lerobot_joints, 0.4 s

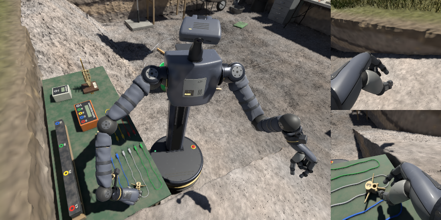R joints 58 49 -96 47 -37 71 96, 467 -355 788, -40 18 -90, 39 92 1, 10, tips 15 29 125, 15 65 126, 7 44 74, -10 40 66, -22 39 60. L joints 41 28 -9 110 9 -108 78, 607 331 1128, 44 -26 -86, -46 -89 3, 8, tips 15 -30 124, 16 -63 125, 6 -44 74, -10 -40 66, -21 -39 60. Torso joints 761. Base. Camera 846 -285 1831, -68 13 -72, 14 99 4
{"right_j1.pos": 58.4, "right_j2.pos": 48.9, "right_j3.pos": -96.4, "right_j4.pos": 47.0, "right_j5.pos": -37.1, "right_j6.pos": 70.9, "right_j7.pos": 96.3, "right_grip.pos": 11, "right_thumb_x.pos": 15.4, "right_thumb_y.pos": 29.0, "right_thumb_z.pos": 124.5, "right_index_x.pos": 15.2, "right_index_y.pos": 64.6, "right_index_z.pos": 125.7, "right_middle_x.pos": 6.6, "right_middle_y.pos": 43.6, "right_middle_z.pos": 74.0, "right_ring_x.pos": -10.3, "right_ring_y.pos": 40.5, "right_ring_z.pos": 66.1, "right_little_x.pos": -21.6, "right_little_y.pos": 39.3, "right_little_z.pos": 59.8, "left_j1.pos": 41.2, "left_j2.pos": 27.6, "left_j3.pos": -8.7, "left_j4.pos": 110.4, "left_j5.pos": 8.8, "left_j6.pos": -108.3, "left_j7.pos": 77.7, "left_grip.pos": 9, "left_thumb_x.pos": 15.1, "left_thumb_y.pos": -30.3, "left_thumb_z.pos": 123.9, "left_index_x.pos": 15.5, "left_index_y.pos": -63.2, "left_index_z.pos": 125.3, "left_middle_x.pos": 6.5, "left_middle_y.pos": -43.8, "left_middle_z.pos": 74.3, "left_ring_x.pos": -10.0, "left_ring_y.pos": -40.5, "left_ring_z.pos": 66.0, "left_little_x.pos": -21.2, "left_little_y.pos": -38.9, "left_little_z.pos": 59.5, "t1.pos": 760.6, "forward.pos": 0.0, "left.pos": 0.0, "turn_left.pos": 0.0}

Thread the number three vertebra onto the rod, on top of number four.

{"right_j1.pos": 55.8, "right_j2.pos": 45.1, "right_j3.pos": -95.7, "right_j4.pos": 40.3, "right_j5.pos": -36.2, "right_j6.pos": 71.9, "right_j7.pos": 93.0, "right_grip.pos": 2, "right_thumb_x.pos": 15.4, "right_thumb_y.pos": 35.2, "right_thumb_z.pos": 123.3, "right_index_x.pos": 16.5, "right_index_y.pos": 57.4, "right_index_z.pos": 124.5, "right_middle_x.pos": 6.5, "right_middle_y.pos": 43.5, "right_middle_z.pos": 74.0, "right_ring_x.pos": -9.3, "right_ring_y.pos": 40.5, "right_ring_z.pos": 66.1, "right_little_x.pos": -21.4, "right_little_y.pos": 39.3, "right_little_z.pos": 58.6, "left_j1.pos": 41.2, "left_j2.pos": 27.6, "left_j3.pos": -8.7, "left_j4.pos": 110.4, "left_j5.pos": 8.8, "left_j6.pos": -108.2, "left_j7.pos": 77.7, "left_grip.pos": 8, "left_thumb_x.pos": 15.3, "left_thumb_y.pos": -30.6, "left_thumb_z.pos": 123.9, "left_index_x.pos": 15.1, "left_index_y.pos": -62.6, "left_index_z.pos": 125.5, "left_middle_x.pos": 6.4, "left_middle_y.pos": -43.9, "left_middle_z.pos": 74.4, "left_ring_x.pos": -10.0, "left_ring_y.pos": -40.6, "left_ring_z.pos": 66.2, "left_little_x.pos": -20.9, "left_little_y.pos": -38.8, "left_little_z.pos": 59.4, "t1.pos": 760.7, "forward.pos": 0.0, "left.pos": 0.0, "turn_left.pos": 0.0}
